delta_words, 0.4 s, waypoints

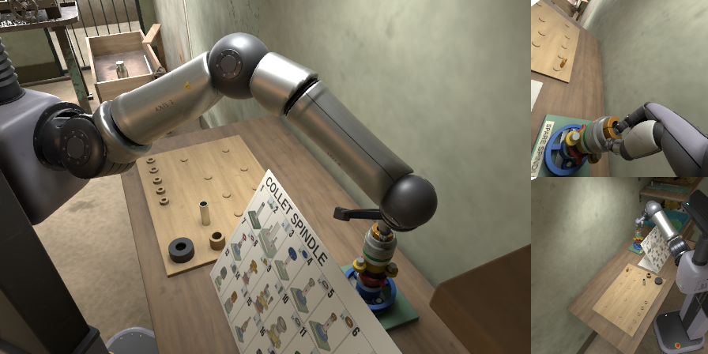R 209 512 470, 2 100 2, 34 -3 94, 2, tips 13 29 105, 14 48 106, 6 38 54, -8 36 48. Base. Camera 730, -1 62 78, 100 1 0

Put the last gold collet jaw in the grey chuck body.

R left 4 up 23 away 6 ccw 5 open 13t500492500i499510500m500500504r500498505
